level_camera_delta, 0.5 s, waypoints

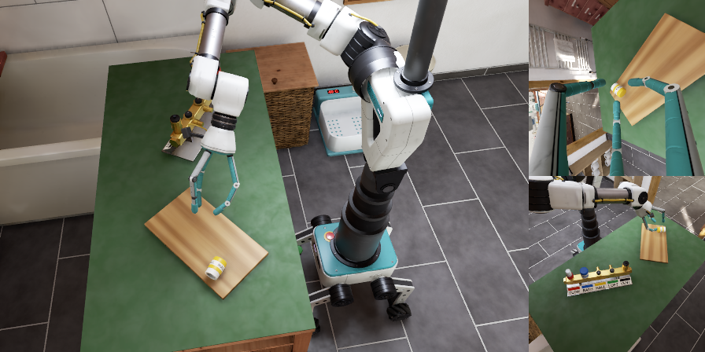R -163 878 542, -26 70 -66, 48 69 54, 50, tips 0 -31 199, 27 16 199, -27 15 200. Base. Camera 1891, -1 81 59, 100 1 0

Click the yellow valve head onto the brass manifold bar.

R526570395507492519500t500500500i500500500m500500500 B500500500
